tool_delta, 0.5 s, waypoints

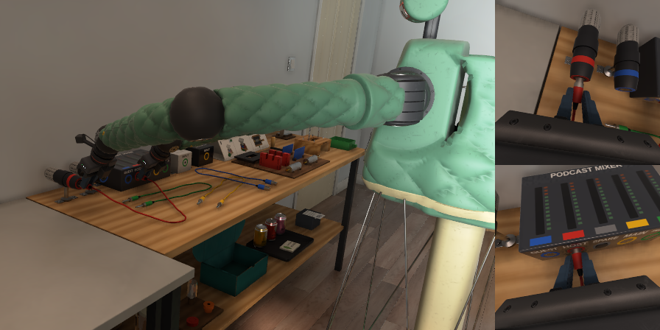R -337 553 1670, -49 77 40, 52 -11 84, 17. L -467 521 1439, -45 82 36, 53 -8 84, 17. Camera 607, 3 28 96, 100 -9 0

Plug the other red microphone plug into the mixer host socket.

R500500500500500500483 L514499509500500500483
